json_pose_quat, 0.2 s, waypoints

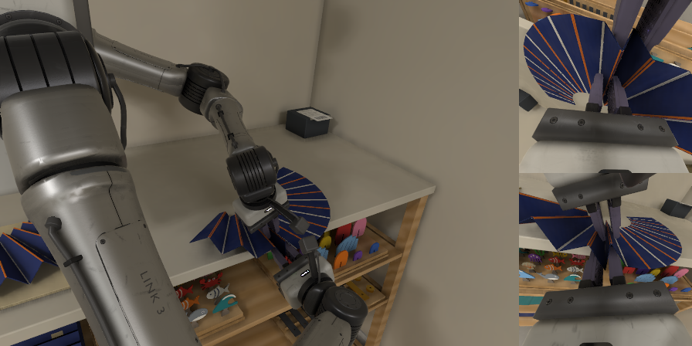R 391 -213 845, 6 100 0, 92 -5 38, 13. L 394 -151 870, 39 15 -91, -92 0 -39, 12. Base. Camera 19 -650 1315, 50 73 -46, 84 -54 7
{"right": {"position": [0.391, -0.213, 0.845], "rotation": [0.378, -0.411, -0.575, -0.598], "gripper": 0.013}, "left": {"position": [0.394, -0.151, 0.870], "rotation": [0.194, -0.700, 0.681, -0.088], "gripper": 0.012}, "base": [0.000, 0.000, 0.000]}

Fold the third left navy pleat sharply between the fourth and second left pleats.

{"right": {"position": [0.386, -0.212, 0.845], "rotation": [0.373, -0.416, -0.572, -0.601], "gripper": 0.007}, "left": {"position": [0.391, -0.150, 0.871], "rotation": [0.194, -0.698, 0.684, -0.093], "gripper": 0.006}}
